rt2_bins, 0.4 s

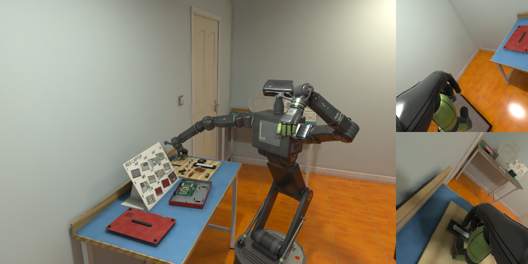R 260 -738 4, -3 -2 -100, -89 -46 4, 14, tips 17 25 106, 17 66 108, 6 43 74, -10 40 66, -21 39 59. L 482 356 504, -1 1 -100, -100 -9 1, 18, tips 17 -23 106, 17 -70 108, 6 -43 74, -10 -40 66, -22 -39 60. Base. Camera 1489 998 877, -60 -74 -29, -78 63 0

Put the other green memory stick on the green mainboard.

0 128 128 132 128 128 128 255 127 130 128 128 126 128 129 128 125 128 128 126 129 129 126 128 128 128 128 128 128 205 128 128 128 128 128 128 128 128 128 128 128 128 128 128 128 128 128 128
